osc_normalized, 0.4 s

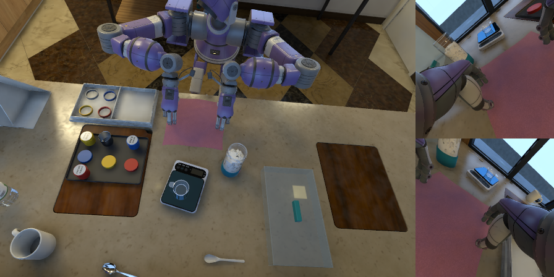R 517 -125 882, 0 0 -100, 100 7 0, 47, tips 15 16 124, 24 78 125, 6 78 125, -10 40 66. L 504 73 882, 0 0 -100, -100 -7 0, 47, tips 15 -16 124, 24 -78 125, 7 -78 125, -10 -40 66. Base. Camera 1078 26 1697, -51 1 -86, -14 99 9

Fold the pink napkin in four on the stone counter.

[-0.001, 0.000, -0.115, 0.000, 0.000, -0.007, 0.01, 0.000, 0.000, 0.000, 0.000, 0.000, 0.000, 0.000, 0.000, 0.000, 0.000, 0.000, 0.000, -0.001, 0.002, -0.115, 0.000, 0.000, 0.000, 0.01, 0.000, 0.000, 0.000, 0.000, 0.000, 0.000, 0.000, 0.000, 0.000, 0.000, 0.000, 0.000, 0.000, 0.000, 0.000]
